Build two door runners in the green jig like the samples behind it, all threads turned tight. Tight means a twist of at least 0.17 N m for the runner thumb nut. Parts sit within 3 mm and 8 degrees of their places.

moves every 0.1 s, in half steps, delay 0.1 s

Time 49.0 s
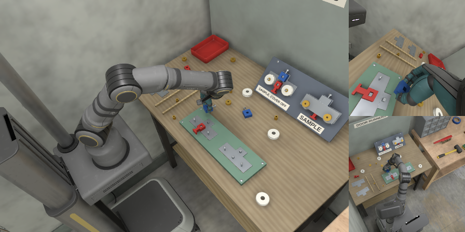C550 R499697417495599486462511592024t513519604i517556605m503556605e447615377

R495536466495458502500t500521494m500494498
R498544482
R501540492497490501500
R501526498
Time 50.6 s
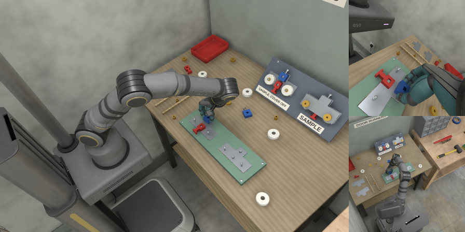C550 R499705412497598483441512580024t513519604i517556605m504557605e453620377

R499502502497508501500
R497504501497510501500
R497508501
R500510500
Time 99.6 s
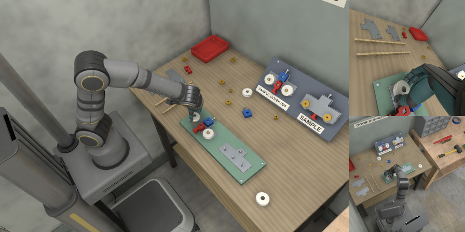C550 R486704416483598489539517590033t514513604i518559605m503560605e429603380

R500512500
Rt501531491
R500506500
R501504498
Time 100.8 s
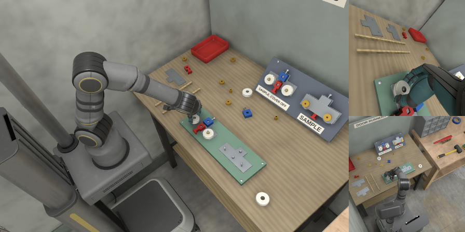C550 R485707415491599495540508591033t514513604i518559605m503560605e428603379

R499510497511500483500e494498498
R499512497
R500512500t500531491m502488496
R500512500
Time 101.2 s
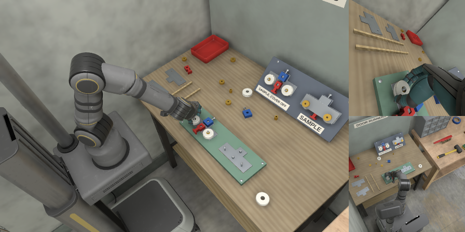C550 R485708415500600500541500591033t514513604i518559605m503560605e427603378

R500512500
hold
hold
hold
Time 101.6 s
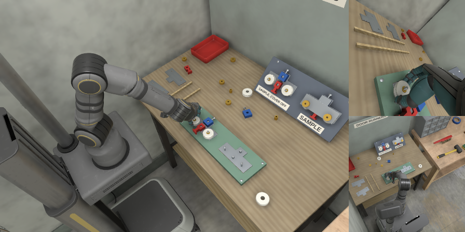C550 R485710415501600501541499591034t512513604i518559605m504560605e428603377

R502502501t503530492i499481494m500488496
Rt501515498i499491498m500494499
R502500501t499500500i499500500m500500501
Rt500499500i500501500m500501500
Rt500499500i500502500m500502500
R500498500t500499500i500502500m500502500
R500496500t500498500i500503500m500503500
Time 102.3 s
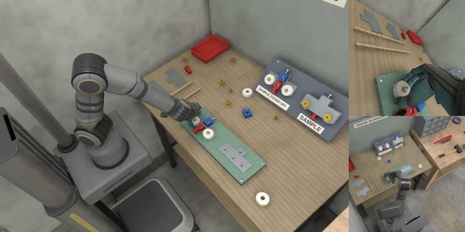C550 R485710415500600501541499591039t512510605i518561605m504562606e428603377

R500484500t501494499i500509500m500509499
R502470501t501491500i500514500m500513499
R499446502500496500500t501488500i500517500m499516500
R495432507500490500500t500492500m499511500
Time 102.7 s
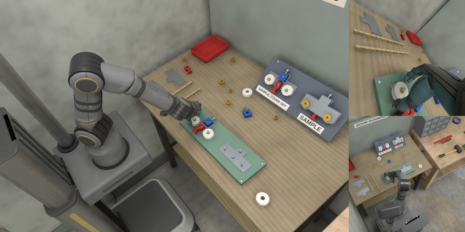C550 R485707415500600501541499591057t512503604i518573606m504573605e427602378

R484440520500470500500t500496500
R472458537500450500500
R458480553500426500500
R449490564500410500500
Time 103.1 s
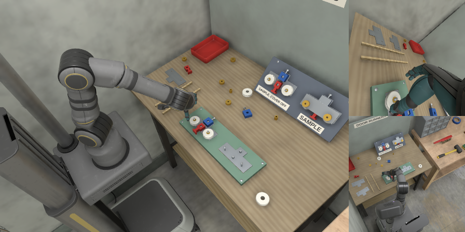C550 R482698419501600501523499597072t512497604i518582606m503581605e420600380

R443498571499400502500
R441500574499394502500
R441500574499394502500
R440500576500394500500
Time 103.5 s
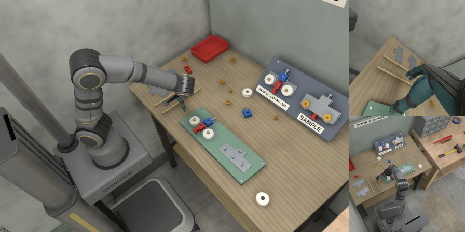C550 R473697431500600500467500594072t512497605i518582606m503581605e426602381

R439500576500396500500
R439500574500396500500
R439500574500394500500
R441500574500394500500
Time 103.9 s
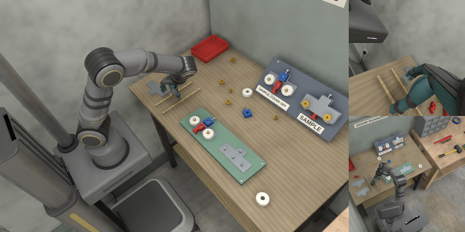C550 R463697443500600500419500558072t512497605i518582606m503581605e436607386

R440500576500394500500
R441500574500396500500
R439500574500396500500
R439500574500396500500
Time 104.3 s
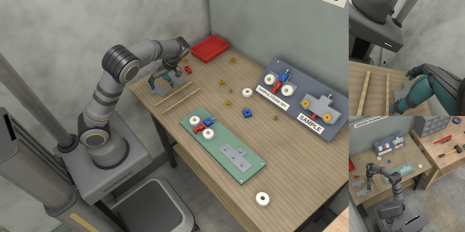C550 R453697456500600500400500501072t512497605i518582606m503581605e443614397

R443506571500400500500
R446516566500410500500
R459540549500430500500
R471562534500452500500
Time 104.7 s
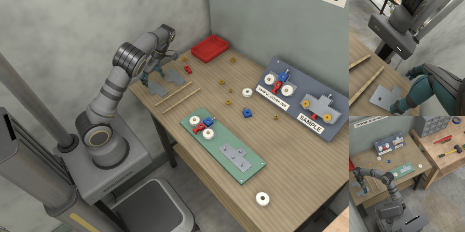C550 R443699467500600500415500448072t512497605i518582606m503581605e445623411

R485566518500472500500
R495556509
R499534502
hold
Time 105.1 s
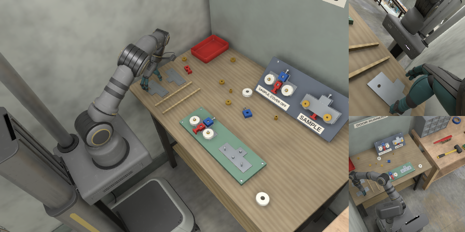C550 R440709471500600499425500434072t512497605i518582606m503581605e445630420

hold
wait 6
R501498496
hold
hold
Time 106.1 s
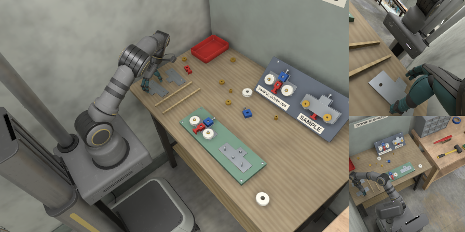C550 R440710471500600500425500434072t512497605i518582606m503581605e445631420

hold
R501504498
R503510499
R503518497
R503522499
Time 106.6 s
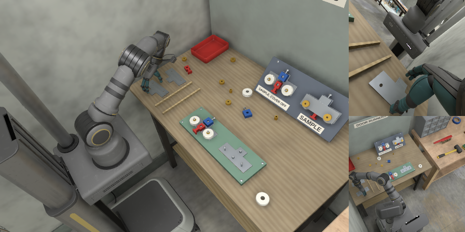C550 R440711470500600500425500434072t512497605i518582606m503581605e445631420

R501520498
R501518498
hold
hold
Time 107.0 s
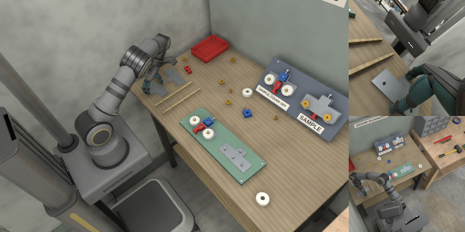C550 R441714470500600500425500434072t512497605i518582606m503581605e446633421

hold
hold
R500500500
R500502500
hold
R501502498
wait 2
R501498498t500503500i499498500m500497500
R501496498t500505500i499496500m500495500
Ri500496500m500495500
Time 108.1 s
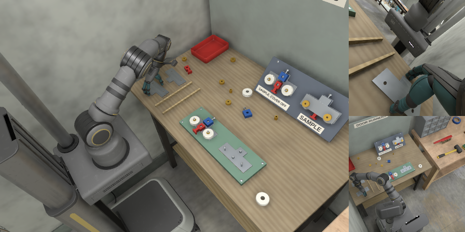C550 R441715470500600499425499434071t512498605i518581606m503581605e446633421

Rt500504500i500496500m500495500
Rt500499500i500496500m500495500
Rt500499500i500496500m500495500
Ri500496500m500501500
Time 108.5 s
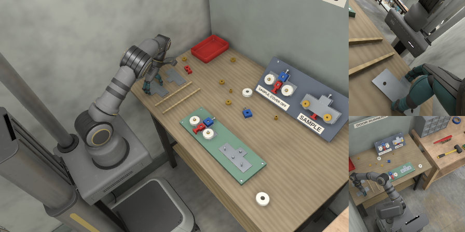C550 R441714470500600500425500434062t513501605i518576606m504575605e446633421

Ri500496500
Rt500501500i500501500m500499500
Rt500508501i500497500m500496500
hold
Ri500496500
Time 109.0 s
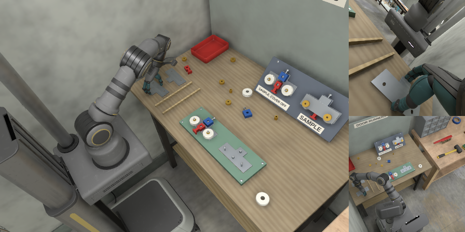C550 R441714470500600500425500434059t513502605i518573605m504573605e446633421

Rt500506500i500496500m500497500
Rt500507500i500496500m500497500
Rt501507500i500496500m500496500
Rt501508500i500495500m500495500
Rt501509499i500495499
Rt501511499i500494499m500495499
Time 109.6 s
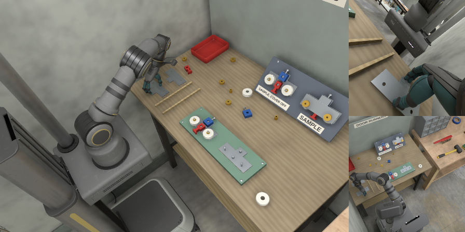C550 R441714470500600500425500434051t513506605i518569605m504571605e446633421

Rt500512499i500493499m500495499
Rt501514499m500494499
Rt501515499i500492500
hold
Rt501517498i500491499m500493499
Rt501518498i500490499
Rt501520498i500489499
hold
R502494501t501522498i500488499m500492499
R502482501t502523497i499487498m500491499
R500460500
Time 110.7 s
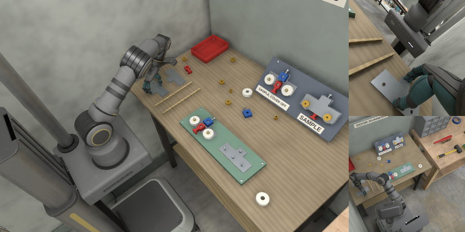C550 R441714470500600499425499434050t512506605i518569606m504571605e446633421

R501432498t502525496i499485498m500490498
R505418493502508501500
R514418486502520501500t502527496i500484498
R525434473500540500500t502528495i500483497m500489498
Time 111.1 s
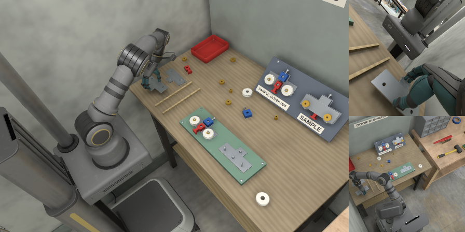C550 R441705470500600500424500435050t512507605i517569606m504571605e445629419

R541460457500564500500
R553480447500582500500
R560492439500594500500
R564496436500600500500
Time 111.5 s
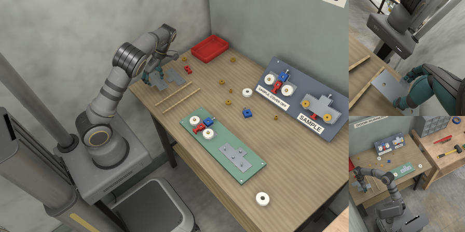C550 R446697464500600500408500461050t512507605i518568606m504571605e445621409

R564498434500602500500
R565498432500604500500
R565498432500604500500
R565498432500604500500
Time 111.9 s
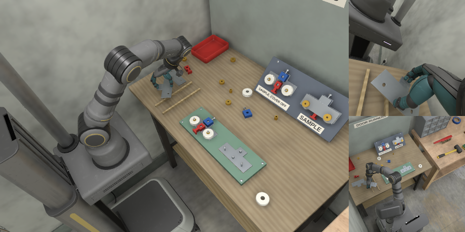C550 R457697454500600500402500518050t512507605i518568606m504571605e444614395

R564498434500602500500
R564498434500602500500
R564498434500602500500
R564498434500602500500
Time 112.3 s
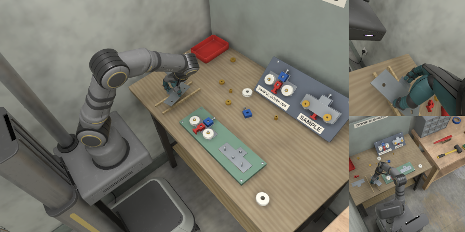C550 R467697443500600500429500570050t512507605i518568606m504571605e437608385

R564498434500602500500
R564498434500602500500
R564498434500604500500
R564498434500604500500
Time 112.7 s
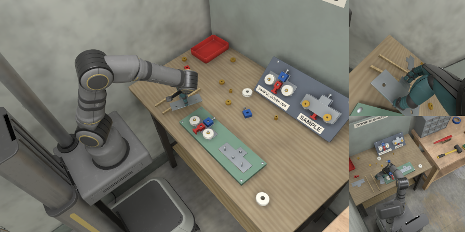C550 R478697432500600500480500598050t512507605i518568606m504571605e429603381

R564498434500604500500
R564498434498602499500
R562498433498602499500
R559498438498594499500
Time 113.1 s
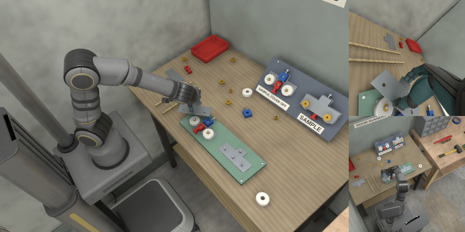C550 R488697421500600500539500592050t512507605i518568606m504571605e422601380

R551498448500582500500
R540500461501562498500
R525504477501538498500
R513510488500520500500
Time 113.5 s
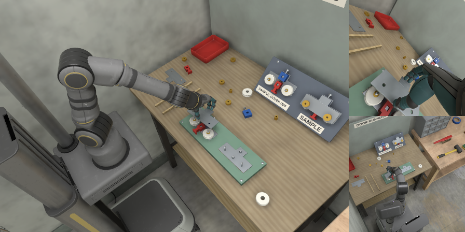C550 R497697412500600500578500563050t512507605i518568606m504571605e420600381

R506516496
R503516499
R500512500498500499500
hold
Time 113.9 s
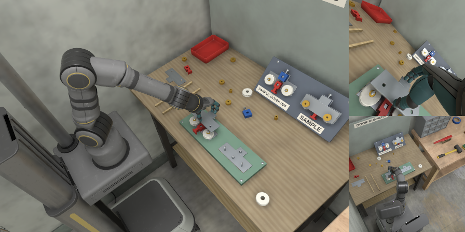C550 R499699411500600500583500556050t512507605i518568606m504571605e421601381

hold
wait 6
R502498501
hold
hold
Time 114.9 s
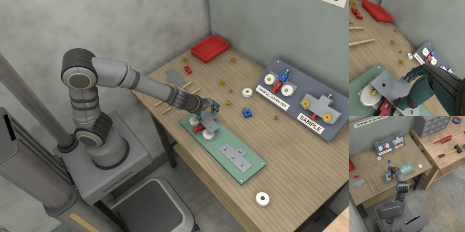C550 R499700411500600499583500556050t512507605i518568606m504571605e422601381

R500500500
hold
R500500500
hold
R498500499
R494500498
